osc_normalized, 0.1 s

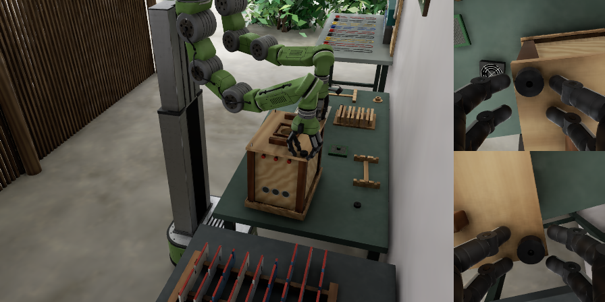R 528 -343 307, -1 0 -100, 97 -25 -1, 35, tips 18 -25 146, 18 26 146, -18 25 147, -18 -26 147. L 533 -41 308, 0 0 -100, -20 -98 0, 37, tips 18 26 147, 18 -27 146, -18 -26 146, -18 26 146. Base. Camera 691 -1559 1085, -30 79 -54, 94 33 -4

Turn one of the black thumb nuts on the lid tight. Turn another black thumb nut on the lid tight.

[-0.004, -0.024, 0.005, 0.002, 0.001, 0.050, 0.44, 0.000, 0.000, 0.000, 0.000, 0.000, 0.000, 0.000, 0.000, 0.000, 0.000, 0.000, 0.000, 0.000, 0.000, 0.000, 0.000, 0.000, 0.000, 0.42, 0.000, 0.000, 0.000, 0.000, 0.000, 0.000, 0.000, 0.000, 0.000, 0.000, 0.000, 0.000, 0.000, 0.000, 0.000]
